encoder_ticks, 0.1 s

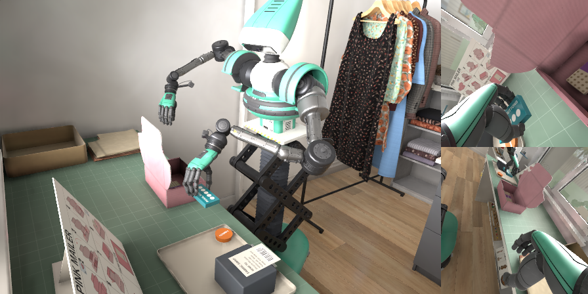R joints 63 113 -75 122 126 -44 -59, 341 -386 900, -1 0 -100, 64 77 -1, 51, tips 15 14 125, 21 80 125, 4 80 125, -12 80 122, -27 82 109. L joints 38 47 -39 117 21 -87 38, 516 236 868, 2 26 -97, -100 1 -1, 50, tips 15 -19 124, 21 -85 126, 4 -83 126, -13 -79 122, -27 -81 109. Torso joints 240. Base. Camera 991 1095 1440, -50 -77 -39, -85 53 3
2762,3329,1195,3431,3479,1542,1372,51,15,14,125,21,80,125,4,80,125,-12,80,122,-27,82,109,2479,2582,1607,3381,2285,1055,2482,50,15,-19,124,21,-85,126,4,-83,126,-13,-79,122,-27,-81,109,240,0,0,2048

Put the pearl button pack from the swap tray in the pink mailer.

2762,3329,1195,3431,3480,1543,1371,51,15,14,125,22,80,125,4,80,125,-12,80,122,-27,82,109,2523,2475,1546,3359,2224,984,2506,35,16,-41,119,20,-77,126,5,-69,123,-13,-78,121,-27,-81,109,241,0,0,2048
